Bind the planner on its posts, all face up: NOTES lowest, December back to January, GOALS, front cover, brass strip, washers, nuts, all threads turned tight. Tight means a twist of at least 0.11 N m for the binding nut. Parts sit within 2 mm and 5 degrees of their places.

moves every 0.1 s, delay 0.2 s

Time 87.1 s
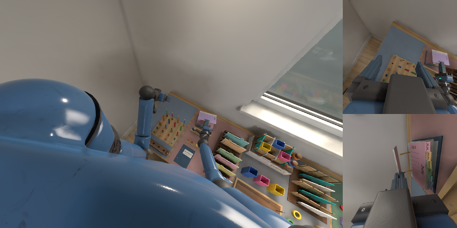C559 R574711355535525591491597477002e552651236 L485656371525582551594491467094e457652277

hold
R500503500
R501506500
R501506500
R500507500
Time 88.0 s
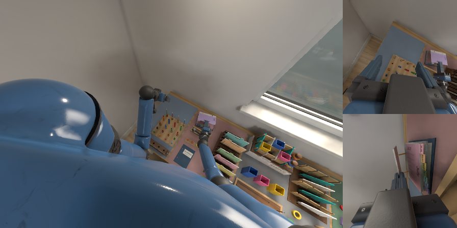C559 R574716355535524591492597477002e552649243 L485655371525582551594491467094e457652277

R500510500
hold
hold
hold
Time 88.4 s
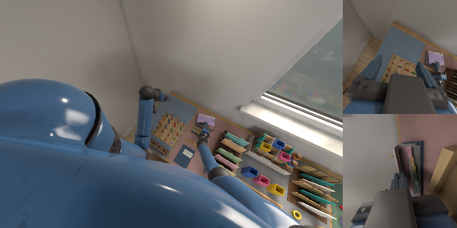C559 R574721355534524591492597477025e552646249 L485656371525582551594491467094e457652276

hold
hold
R499499496
R497497490
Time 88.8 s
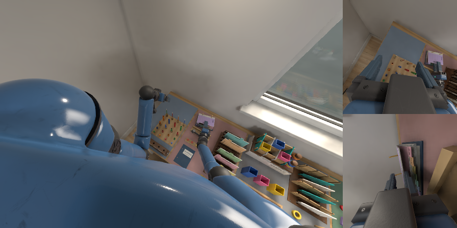C559 R574721355534524591491597477025e552646250 L485655371525582551594491467094e457652277

R494495483
R491493478500499499489
R489488476497493492500
R488482475494486485500
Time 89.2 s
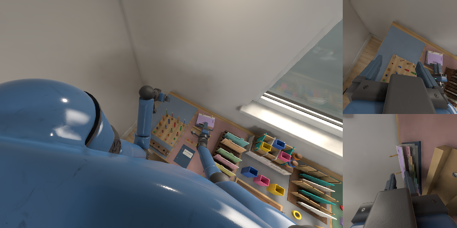C559 R572720350534525591492597477025e551650237 L485656371525582551594491467094e457652276

R487477473491481479500
R487474471489477474500
R488473468488474470500
R490472464487472468500
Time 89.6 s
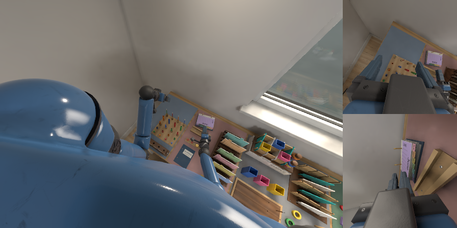C559 R566712339520529594522592467014e551653213 L485656371526582551594491467094e457652277

R493472459486471468500
R495473457486471469500
R499477454485471469500
R503480451484471470500
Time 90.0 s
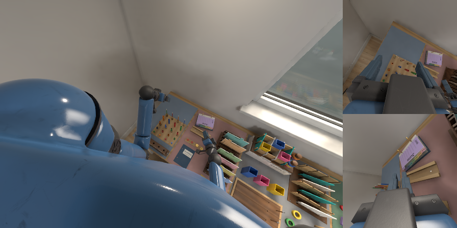C559 R563700321498546589573561470014e545650193 L485655371526582551594491467094e457652277

R506483449483470471500
R508487448483470472500
R511491447482469474500
R513495446480468475500
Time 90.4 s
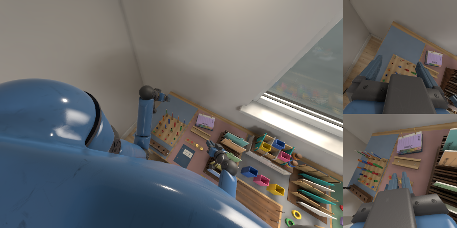C559 R564692299488571570598517500014e536646186 L485655371526582551594491467094e457652277

R515501447479468477500
R517506448477468480500
R518509452477470483500
R518511457478472486500
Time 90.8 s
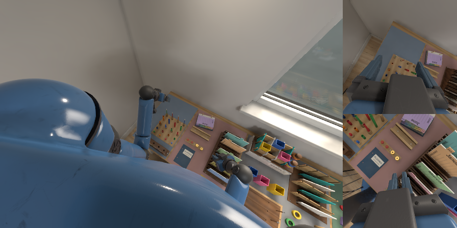C559 R569691275490592539588490546014e531646186 L485655371526582551594491467094e457652277

R515513464480476490500
R513514473483482494500
R508511486490490497500
R503508497
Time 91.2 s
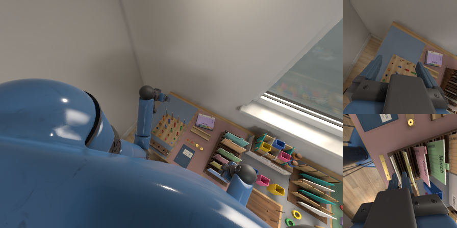C559 R575696256498600506562497578014e532646188 L485655371526582551594491467094e457652277

hold
hold
hold
R500507500
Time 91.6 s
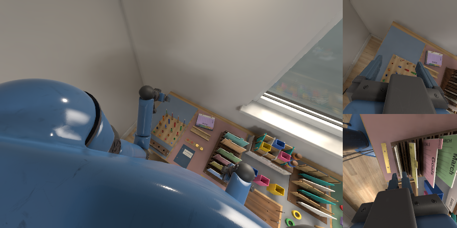C559 R577698254500600500557500582014e532647188 L485655371525582551594491467094e457652277

R500514500
R500518500
R500520500
R500516500
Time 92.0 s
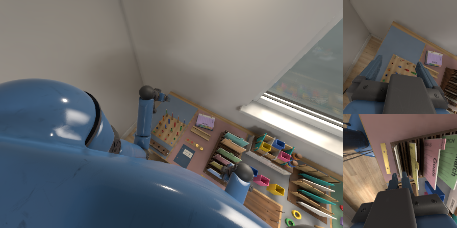C559 R577702254500600500558500582014e532647188 L485655371525582551594491467094e457652277

R500510500500499499486
hold
R499501500500500500500
R500500500
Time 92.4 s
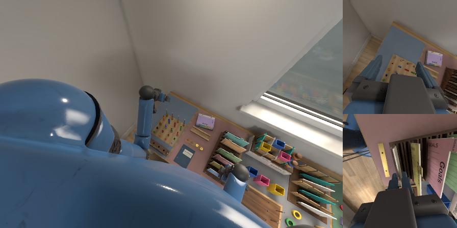C559 R577709254500600500557500582014e533647188 L485655371525582551594491467094e457652277

hold
hold
R500499500
R500494500
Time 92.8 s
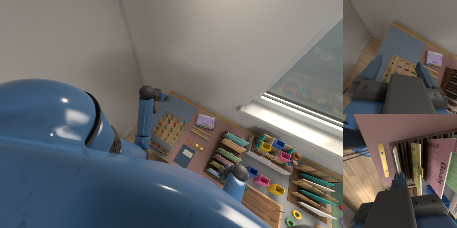C559 R577709254500600500557500582002e533647188 L485655371525582551594491467094e457652277

R500488500
R500481500
R498477501501502501500
R491477506503509505500
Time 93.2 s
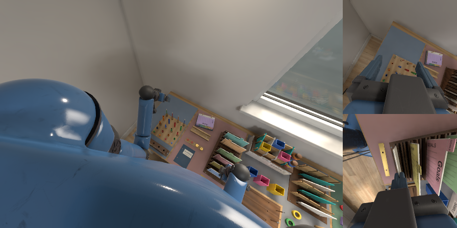C559 R577704254500600500557500582002e532647188 L485655371525582551594491467094e457652277

R483480512506516510500
R478483520509523514500
R475486527511528516500
R475490536513532518500
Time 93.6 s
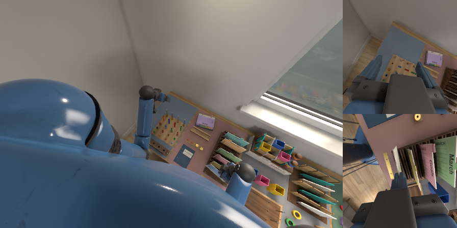C559 R570695260488599510574502567002e532647189 L485655371525582551594491467094e457652277

R478493543514534520500
R483496551515535522500
R488500557516536522500
R493504562517536523500
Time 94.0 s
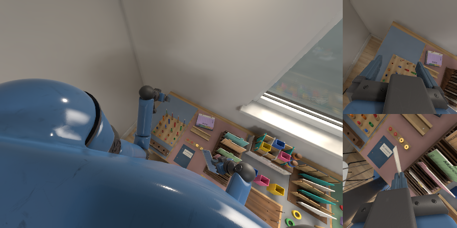C559 R561692279474588540595517525002e533647189 L485655371525582551594491467094e457652277

R497507565518535524500
R501509566517535524500
R504511565517535524500
R508513563517534525500
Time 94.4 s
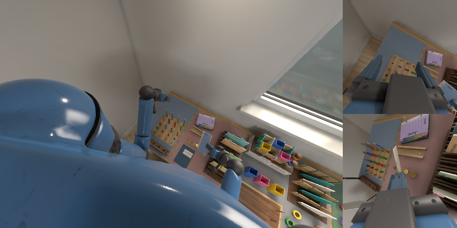C559 R560695306477564573585549483002e540649192 L485655371525582551594491467094e457652277

R511514561517533526500
R514515557516533526500
R515516552515532527500
R516517547514530525500
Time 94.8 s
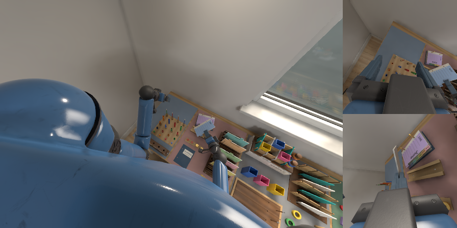C559 R565701333501538593545582466002e549652205 L485655371525582551594491467094e457652277

R516517540512527523500
R514516533509523519500
R511514525506518515500
R507511515503510509500
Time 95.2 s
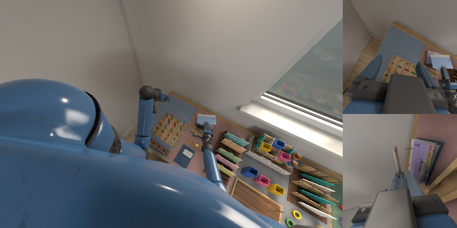C559 R572708352530524592498597475002e552652228 L485655371525582551594491467094e457652277

R504507507
hold
hold
hold
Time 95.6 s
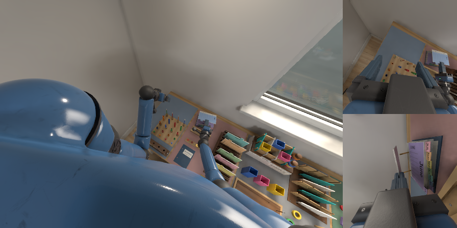C559 R574711355534524591491597477002e552651236 L485656371525582551594491467094e457652277

hold
R500501500
R501503501
R501506501
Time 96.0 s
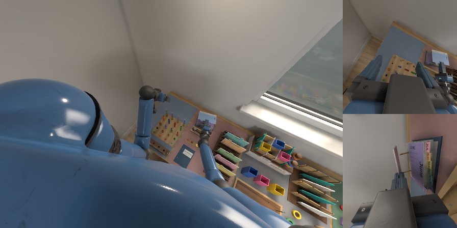C559 R574711355534524591491597477002e552651237 L485655371525582551594491467094e457652277

R500509500
R500512500
R500514500
R500515500500501500500
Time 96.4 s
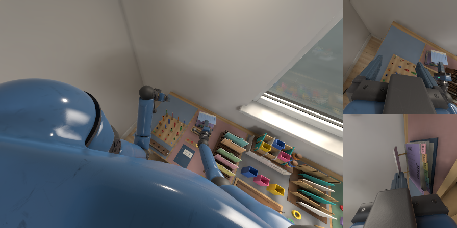C559 R574715355534524591491597477002e552649241 L485655371525582551594491467094e457652277

R500514500500501500522
R500508500
hold
hold
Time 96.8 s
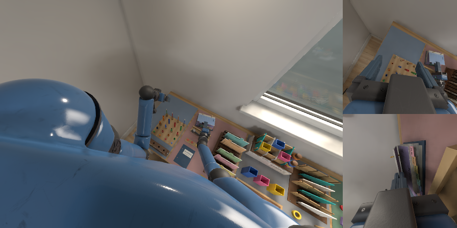C559 R574720355535524591491597478002e552647248 L485656371525582551594491467094e457652277

hold
hold
hold
R498499496
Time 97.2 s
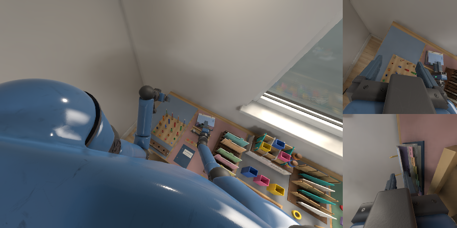C559 R574720355535524591491597477024e552647249 L485655371525582551594491467094e457652277

R496497490
R494495483
R493493479500499499490
R494488481496493492500
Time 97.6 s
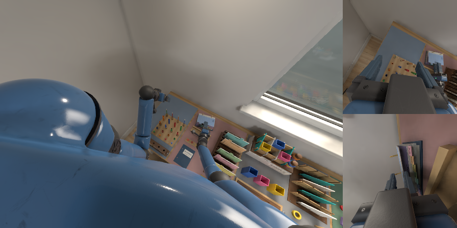C559 R572719350535524590491597477024e551649241 L485656371525582551594491467094e457652276

R497482486493487484500
R500477491490482478500
R502474494488478473500
R506471494486475470500
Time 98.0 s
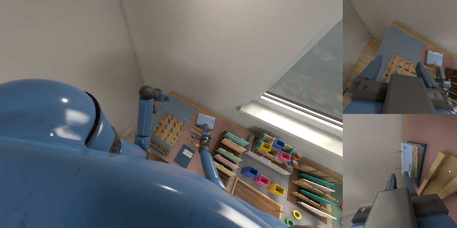C559 R571712345524528593516593468014e552653224 L485655371526582551594491467094e457652277

R509470493485473469500
R512469492485472469500
R516470491484471469500
R522472489483471470500
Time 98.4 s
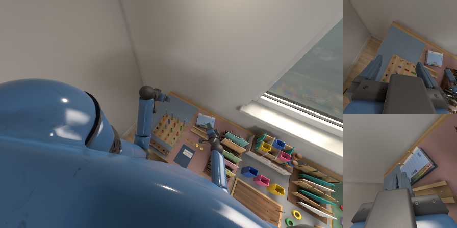C559 R576698341501546589573560468014e551653215 L485655371526582551594491467094e457652277

R526473487483470471500
R529475485482469473500
R531478482482468474500
R533481479481468475500
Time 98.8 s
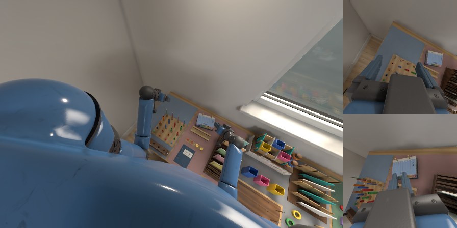C559 R586687336490568573597522493014e554653222 L485655371526582551594491467094e457652277

R534485477480468476500
R535490475478467478500
R534495474477467480500
R532500474477469483500
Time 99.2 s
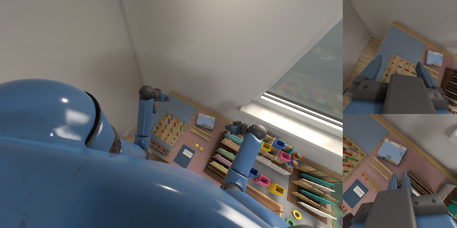C559 R601681325489590543591492540014e564650236 L485655371526582551594491467094e457652277

R529504475478472487500
R525506479480477490500
R519508484484482493500
R510508491491489496500
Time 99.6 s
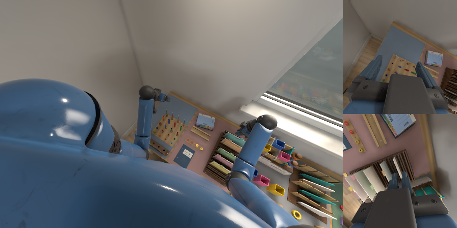C559 R613682313497600508565495576014e571646245 L485655371525582551594491467094e457652277

R503506497
R500504500
hold
hold
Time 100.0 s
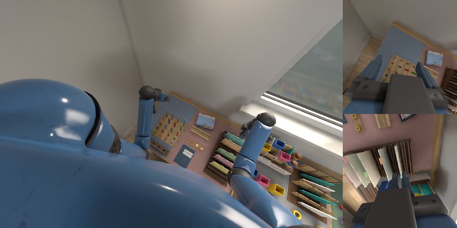C559 R616685311500600500557500582014e572645246 L485655371525582551594491467094e457652277

hold
R500506500
R500513500
R500518500
R499520500
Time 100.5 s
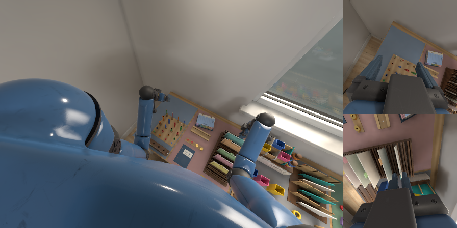C559 R616687311500600500557500582014e572645246 L485655371525582551594491467094e457652277

R499516500
R500510500500500500486
hold
hold
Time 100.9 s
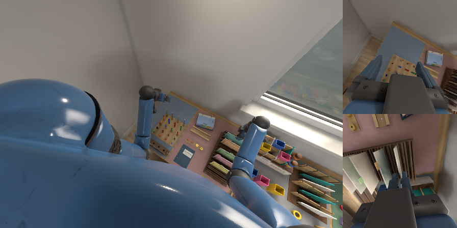C559 R616694311500600500557500582014e571646245 L485655371525582551594491467094e457652277

hold
hold
hold
hold
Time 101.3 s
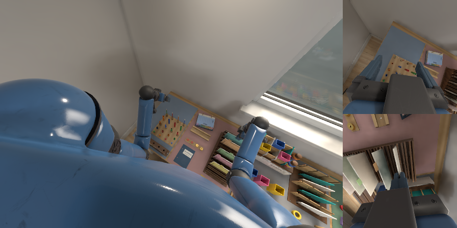C559 R616695311500600500557500582002e571646245 L485655371525582551594491467094e457652277

R500494500
R500487500
R500481500
R498477501501501501500
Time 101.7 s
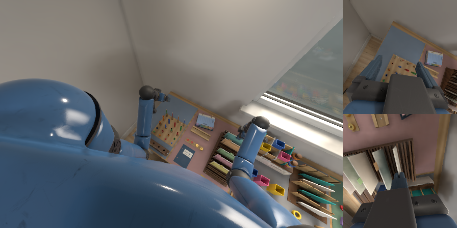C559 R616692311500600500557500582002e571645245 L485655371525582551594491467094e457652277

R493475507506508503500
R488476515512515506500
R482480522518521510500
R478482526521526513500
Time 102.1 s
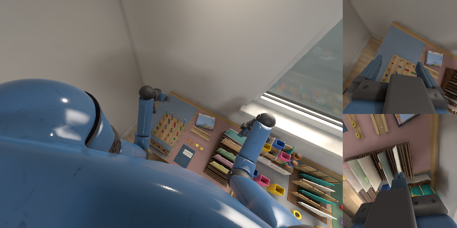C559 R613682314496599510566495575002e572645245 L485656371525582551594491467094e457652277

R475487529522529517500
R473493530522530521500
R471500530522531524500
R471507530520532525500
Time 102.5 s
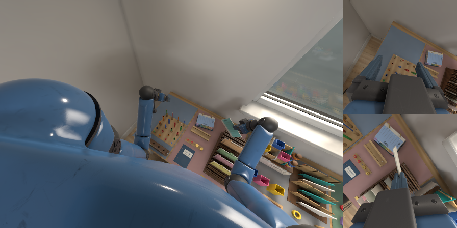C559 R601676329485585550595498532002e567649239 L485655371525582551594491467094e457652277

R472514529519532526500
R473519527518532528500
R474524525517531529500
R475526523516531529500
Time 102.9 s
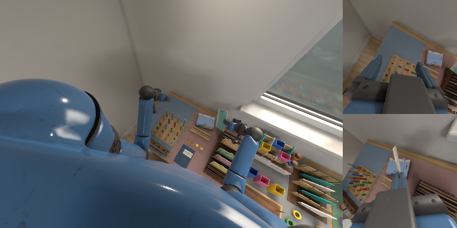C559 R591682340485564576595529494002e558652228 L485655371525582551594491467094e457652277

R477528520515531530500
R479529516515530530500
R482529513514529530500
R484529510514528531500
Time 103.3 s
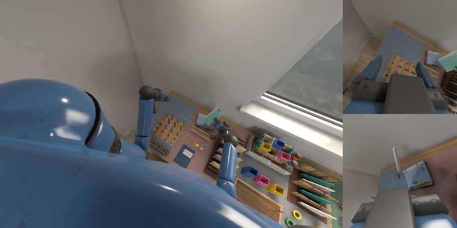C559 R581693350502540592563571468002e553653222 L485655371525582551594491467094e457652277

R486527508513526530500
R489525506511524528500
R492521504510520523500
R495518503508516517500
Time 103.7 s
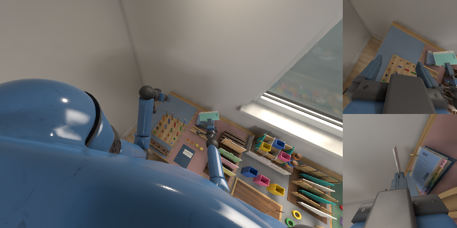C559 R575706354527526593506596472002e552652229 L485655371525582551594491467094e457652277

R498512503504509510500
R500507503
hold
hold
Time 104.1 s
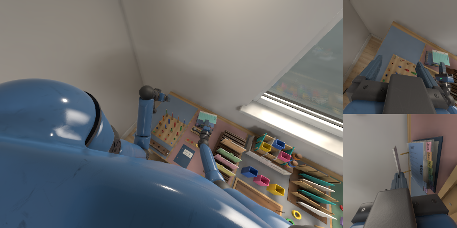C559 R574710355535524591491597477002e552651236 L485656371525582551594491467094e457652277

hold
R500500500
hold
hold
R500502500
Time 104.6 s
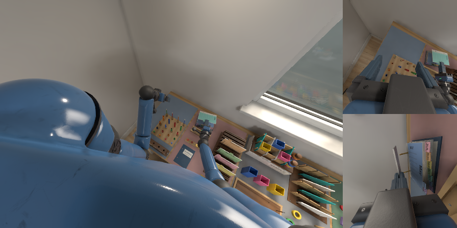C559 R574711355535524591491597477002e552650237 L485655371525582551594491467094e457652277

R500505500
R501507500
R501507501
R500510500500501500500
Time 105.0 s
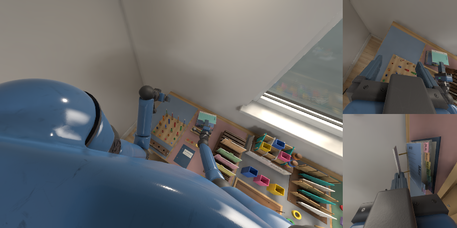C559 R574712355535524591492597477002e552650239 L485655371525582551594491467094e457652277

R500513500
R500513501
R500513500500500501521
R500507500500500500500
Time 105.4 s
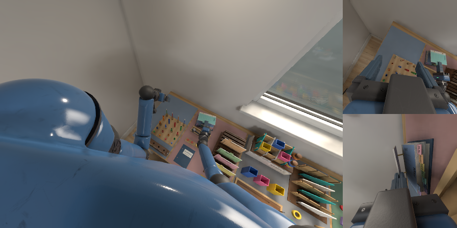C559 R574717355535524590492597478002e552648245 L485655371525582551594491467094e457652277

hold
hold
hold
hold
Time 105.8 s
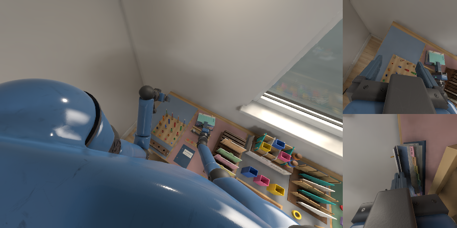C559 R574720355535524590491597478006e552647247 L485656371525582551594491467094e457652277

R500500499
R498499496
R496498490
R494495483
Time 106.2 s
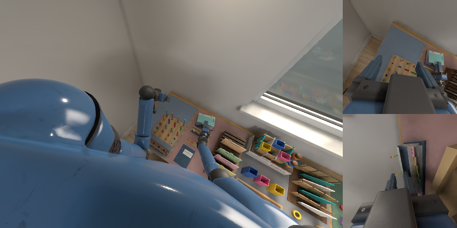C559 R574720355535524590491597478023e552648246 L485656371525582551594491467094e457652277

R493493478499499499491
R492489478496493493500
R492484480493486485500
R493479480490480479500
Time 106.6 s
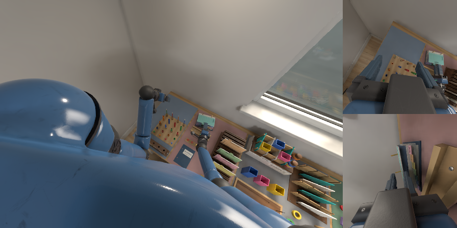C559 R571717347532526591497596474023e551652231 L485655371526582551594491467094e457652277

R494476480488476475500
R496473479486473472500
R498472477485471470500
R501473474484471470500
